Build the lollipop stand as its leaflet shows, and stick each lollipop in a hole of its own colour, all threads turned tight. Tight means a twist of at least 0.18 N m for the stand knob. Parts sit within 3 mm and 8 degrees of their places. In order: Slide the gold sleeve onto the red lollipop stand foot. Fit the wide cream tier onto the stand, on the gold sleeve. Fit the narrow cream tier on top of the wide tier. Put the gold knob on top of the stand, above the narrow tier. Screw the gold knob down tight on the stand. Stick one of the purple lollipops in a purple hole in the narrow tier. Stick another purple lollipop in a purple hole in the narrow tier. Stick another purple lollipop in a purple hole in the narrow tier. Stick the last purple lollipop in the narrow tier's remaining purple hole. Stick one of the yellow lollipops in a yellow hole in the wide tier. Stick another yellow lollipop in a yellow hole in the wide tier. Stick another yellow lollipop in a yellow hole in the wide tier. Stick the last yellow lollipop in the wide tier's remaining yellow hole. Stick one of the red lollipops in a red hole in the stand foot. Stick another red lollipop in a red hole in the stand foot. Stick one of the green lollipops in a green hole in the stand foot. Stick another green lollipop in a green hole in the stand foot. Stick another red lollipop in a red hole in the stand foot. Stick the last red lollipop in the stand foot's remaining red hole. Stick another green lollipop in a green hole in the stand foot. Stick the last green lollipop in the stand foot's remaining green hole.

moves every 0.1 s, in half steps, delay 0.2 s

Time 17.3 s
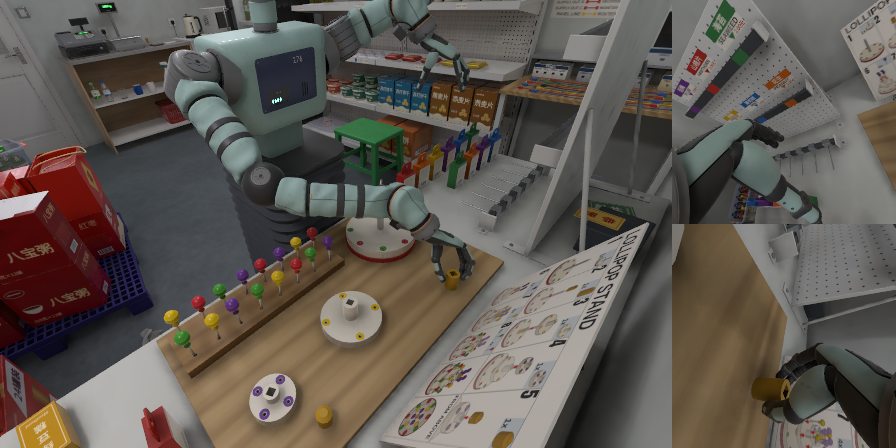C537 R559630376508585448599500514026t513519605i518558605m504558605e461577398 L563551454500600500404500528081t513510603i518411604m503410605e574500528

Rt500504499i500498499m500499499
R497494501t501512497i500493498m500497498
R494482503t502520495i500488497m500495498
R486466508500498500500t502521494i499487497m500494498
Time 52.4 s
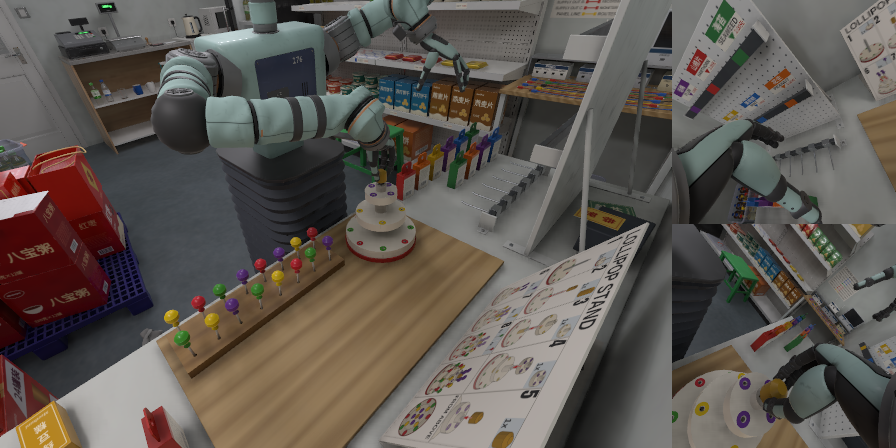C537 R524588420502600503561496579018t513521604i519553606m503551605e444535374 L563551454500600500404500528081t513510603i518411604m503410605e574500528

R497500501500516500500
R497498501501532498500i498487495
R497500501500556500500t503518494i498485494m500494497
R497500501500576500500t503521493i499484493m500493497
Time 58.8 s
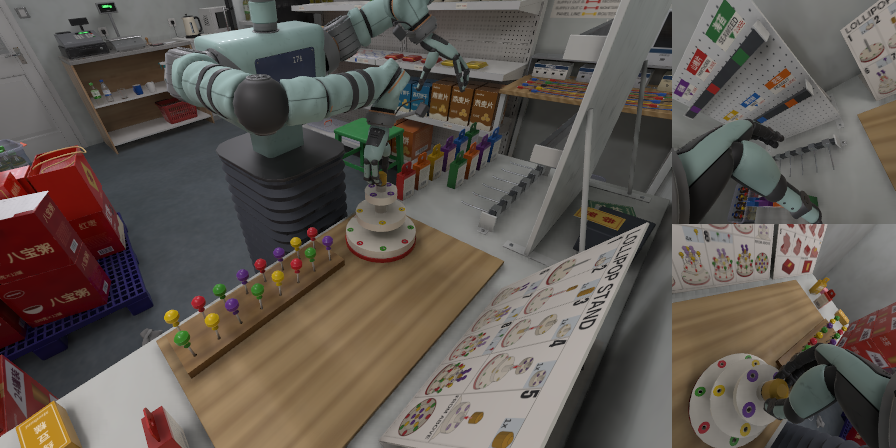C537 R524589419518597518432526431021t513521604i518555605m504554605e471532389 L563551454500600500404500528081t513510603i518411604m503410605e574500528

R497498505501610498500t503521493i499486495m500492497
R497498505503612499500t504522493
R500498504503612499500
R500498504500610500500
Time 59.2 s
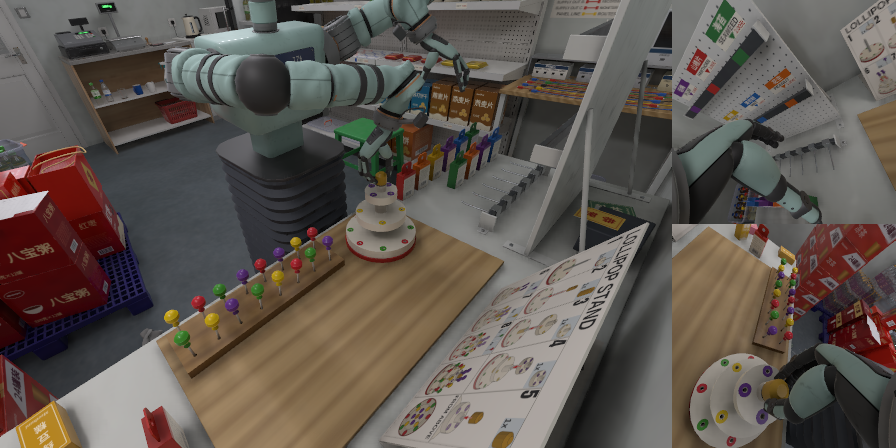C537 R524589419526596499404526500020t512521604i517554605m503553605e472526390 L563551454500600500404500528081t513510603i518411604m503410605e574500528

R501498503500612500500
R502498501501612498500
R502498501501610498500
R503498499501610498500e467484477
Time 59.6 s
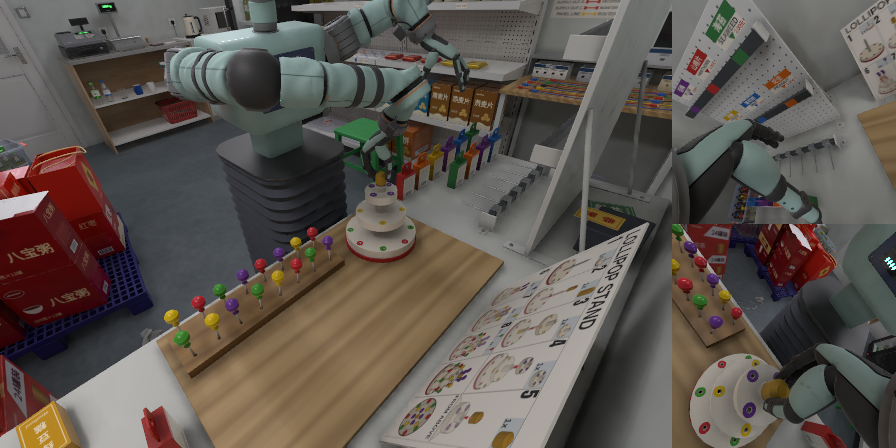C537 R524589420514596478446526580020t513521604i517555605m503553605e467525387 L563551455500600500404500528081t513510603i518411604m503410605e574500528

R503498499501612498500
R502498496501612498500e463462484
R502498496501610498500 L497496501
R500498496499610497500
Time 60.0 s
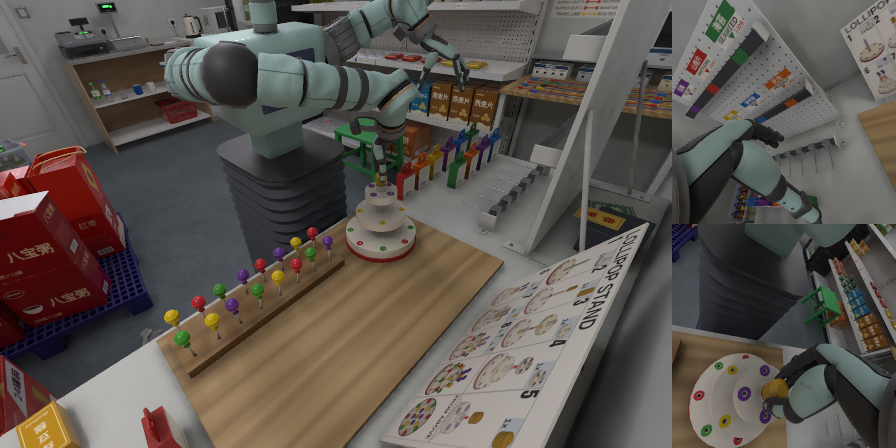C537 R524590420495597474516526595020t514521604i517554605m503553605e460518383 L563551454500600500404500528081t513510603i518411604m503410605e574500528

R500498496499612497500e495424522
R498498495500612500500
R497498496500610500500t500522493
R496498498500610500500e543404597
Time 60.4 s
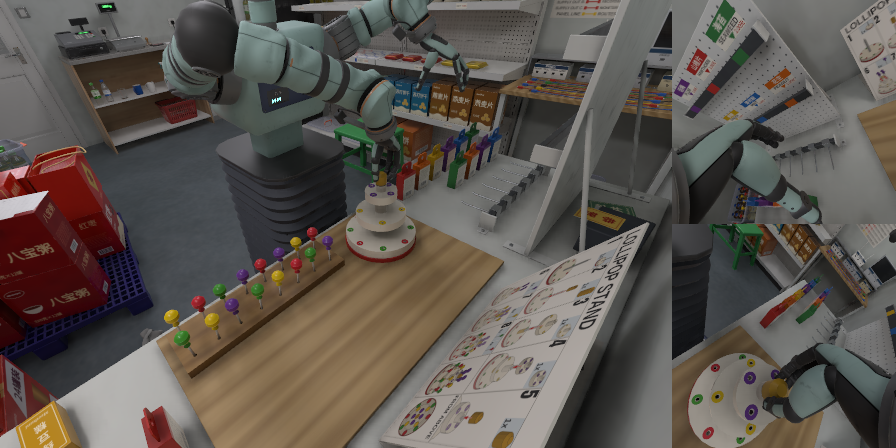C537 R525590419476597489588526540020t514521604i517555605m503553605e459502388 L563551454500600500404500528081t513510603i518411604m503410605e574500528

R495498497500612500500e543430592
R495498497500612500500e533466564
R493498496500612500500e533480557
R493498496499612502500e538484567
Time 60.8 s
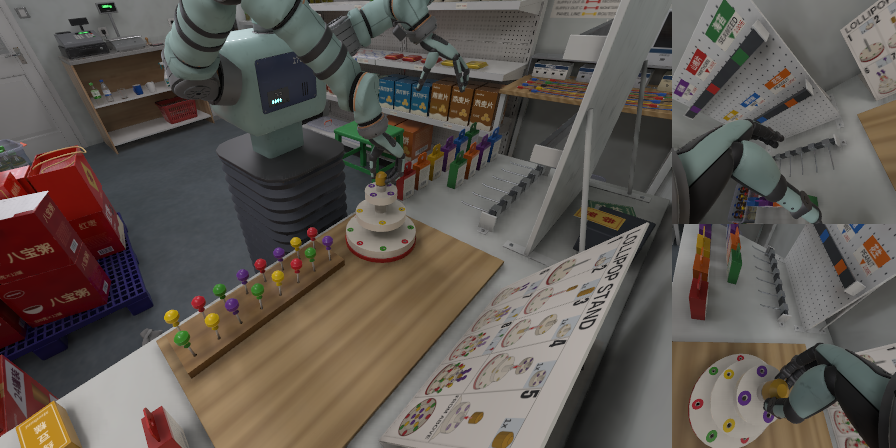C537 R525590419477597512588526460020t512521604i517554605m503553605e466486405 L563551455500600500404500528081t513510603i518411604m503410605e574500528

R492498498499612502500
R491498500499608502500
R493498501500592500500
R493498501500570500500
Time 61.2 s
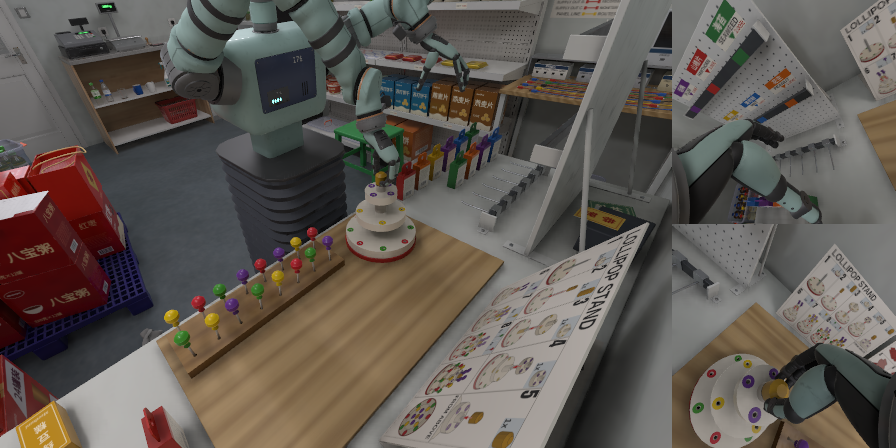C537 R524590419491597524536526410020t512521604i517554605m503553605e474483420 L563551455500600500404500528081t513510603i518411604m503410605e574500528

R495498502500538500500
R496498503500512500500
hold
R497498501
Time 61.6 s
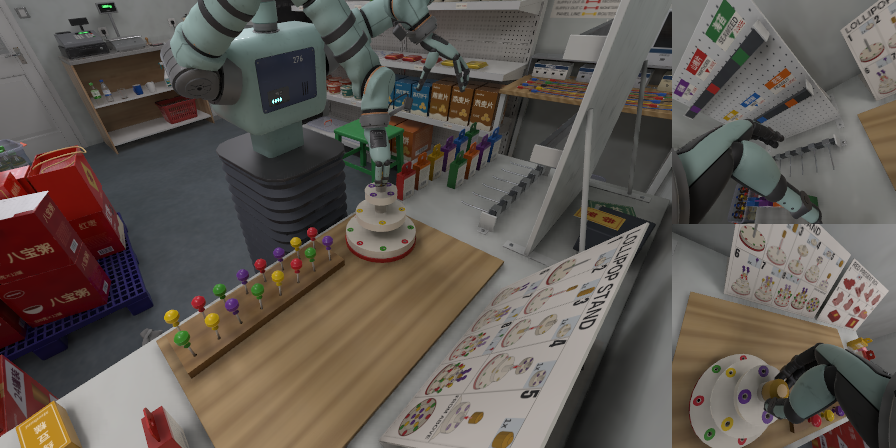C537 R524590419502597525494525403020t512521604i517554605m503553605e477484425 L563551454500600500404500528081t513510603i518411604m503410605e574500528

Rt502517496i500489497m501494498
R497498501500498500500t501506499i500496499m500498499
R497498501500496500500t500499500i500501500m500501500
R497498501502492501500t500499500i500501500m500502500
R497498501502484501500t500498500i500502500m500502500
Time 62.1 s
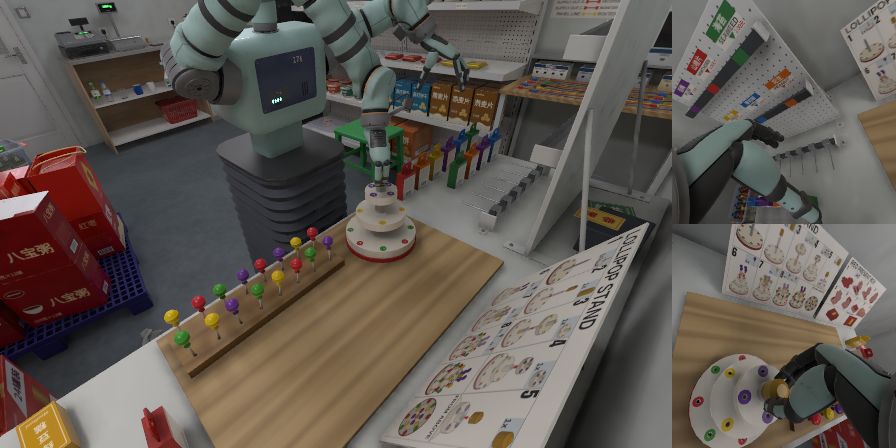C537 R524590419502597525495525403021t512520605i517555605m503553605e477484425 L563551455500600500404500528081t513510603i518411604m503410605e574500528

R497498501500468500500t500498500i500502500m500503500
R499498502499450497500t500495500i500505500m500507500
R500496500501422498500t500496500i500505500
R499496502500398500500t500498500
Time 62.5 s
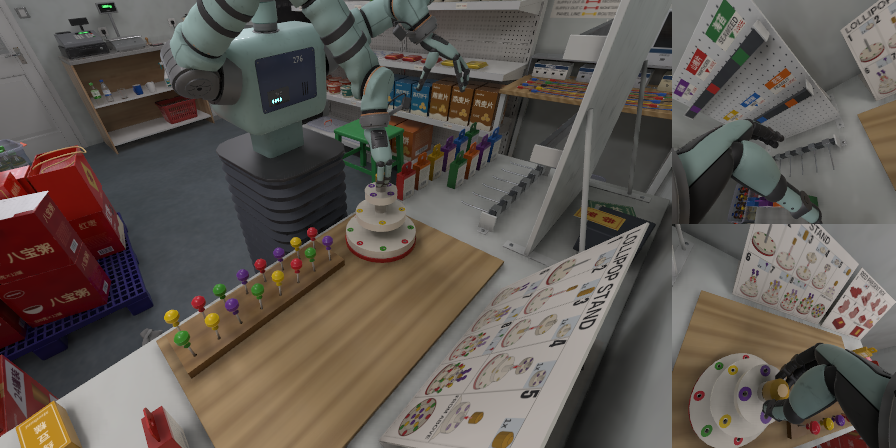C537 R524590419496597525514526404026t512518605i517558605m503557605e475483422 L563551455500600500404500528081t513510603i518411604m503410605e574500528

R499498502500390500500i500501500m501502500
R501498503500388500500t500501500
R501496503500388500500
R500496504501388498500
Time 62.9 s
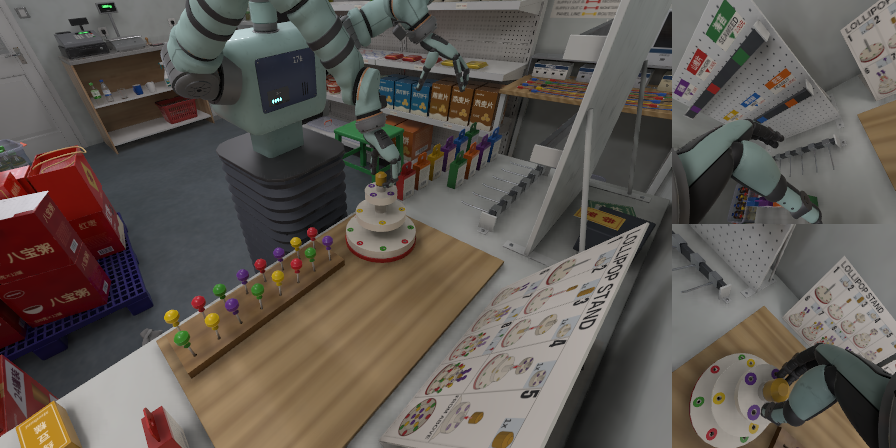C537 R524590419477597513582526450034t512516605i517562606m503562605e467487406 L563551454500600500404500528081t513510603i518411604m503410605e574500528

R497496505501388498500
R495496504500388500500
R496498503500386500500
R495498502502386501500
